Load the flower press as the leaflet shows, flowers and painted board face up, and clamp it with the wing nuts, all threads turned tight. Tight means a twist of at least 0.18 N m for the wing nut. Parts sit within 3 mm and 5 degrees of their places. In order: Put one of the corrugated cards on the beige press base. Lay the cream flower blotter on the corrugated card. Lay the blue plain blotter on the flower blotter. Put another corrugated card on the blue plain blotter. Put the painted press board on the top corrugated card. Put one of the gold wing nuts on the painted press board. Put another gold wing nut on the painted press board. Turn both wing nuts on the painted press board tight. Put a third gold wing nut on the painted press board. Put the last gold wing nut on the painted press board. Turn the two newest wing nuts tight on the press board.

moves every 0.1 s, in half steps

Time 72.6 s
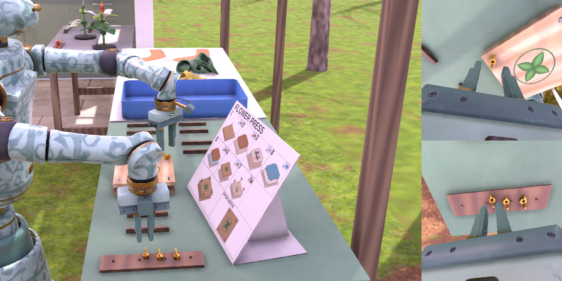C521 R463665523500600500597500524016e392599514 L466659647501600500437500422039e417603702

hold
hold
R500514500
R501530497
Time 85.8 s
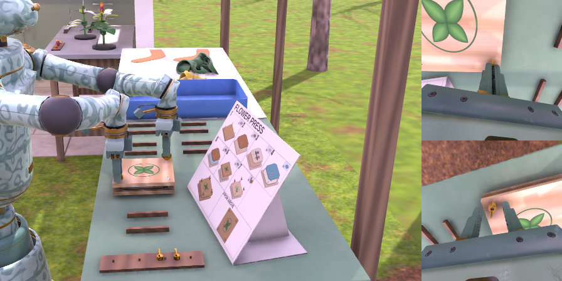C521 R434666607500600500480500598040e416595539 L466664646499600500498500600008e415619697

R501500502500380500500 L500500500500378500500e506480510
R500500500499380498500 L498498501500380500500
R497498499499378498500 L498498501500380500500
R497498499499380498500 L499498498500380500500
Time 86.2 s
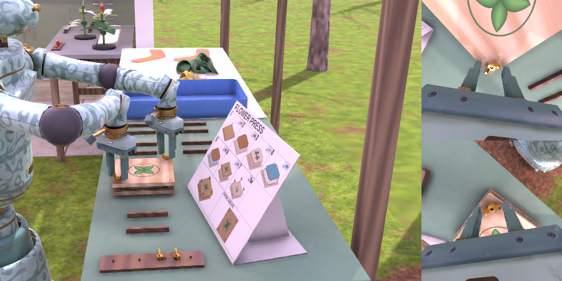C521 R434666608499600500411499546040e416600538 L466665646500600499421500561040e416615700

R500500500499380498500 L499498498500378500500
R500500500499380498500 L500498500500380500500
R498500501498380501500 L498498501500380500500
R498500501498380501500 L498498501500380500500
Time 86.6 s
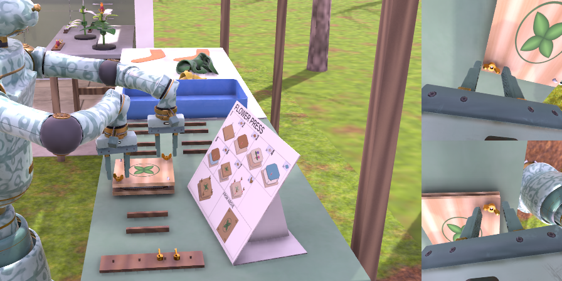C521 R434666608499600499409499459040e416606538 L466665646501600500403500475040e416612700

R500500500499380498500 L500498500500380500500
R499500498499390498500 L498498501500390500500
R499498498500430500500 L498498501499430498500
R498498501
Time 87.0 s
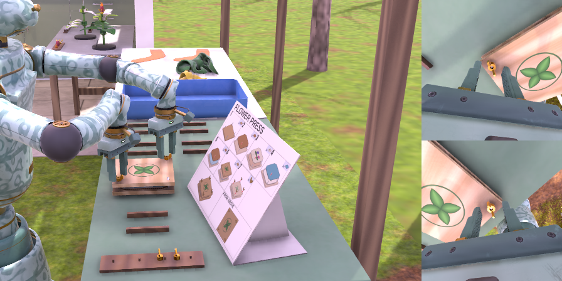C521 R434666607500600500452499412040e416610538 L466665646501600500437501422040e417609701

hold
hold
R500500500500550500460 L499498498501550502460
R498500501500600500500 L499500498501600502500
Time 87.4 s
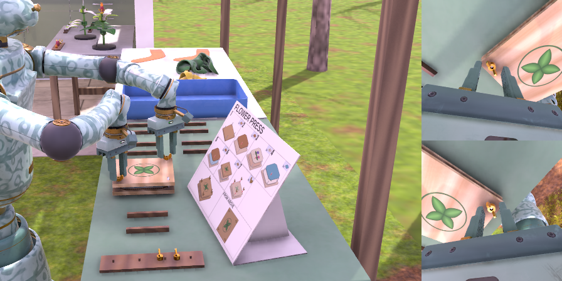C521 R434667608500600500432499427015e416609538 L466664646501600500420500440024e416609701

R498498501500618500500 L498500501500618500500e498514501
R497498499500618500500 L498500501500620500500
R499498498500618500500e500482500 L499498503500618500500
R499500498500620500500 L499498503502618499500
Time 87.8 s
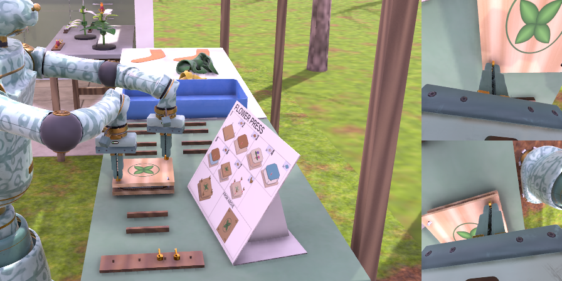C521 R434666608500600500400500507003e416604538 L465665646500600499403500525003e416613700

R500500500501620502500 L501498502502620499500
R500500500503618501500 L501500502500620500500
R499500498502620499500 L501500502500620500500
R499500498500620500500 L501498502500620500500
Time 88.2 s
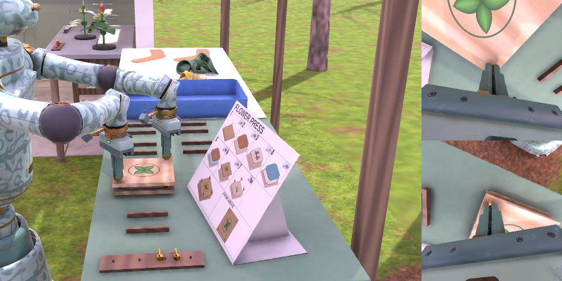C521 R434666608500600500443499582003e416599538 L465665646499600500459500591003e415617698

R499500498500620500500 L501498502500620500500
R499500498500622500500 L500498500500620500500
R499500498501620502500 L500498500500620500500
R499500498501602502537 L500500500500604500537
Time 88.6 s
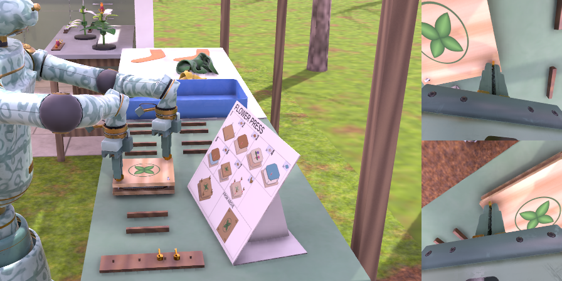C521 R434666608500600501528499596003e417593539 L466665647499600501545500590003e415620697

R499500498500520500500 L499498498500520500500
R499500498500432500500 L499498498499430498500
R500500500500388500500 L500500500499388498500
R498500501499380498500 L498500501500380500500
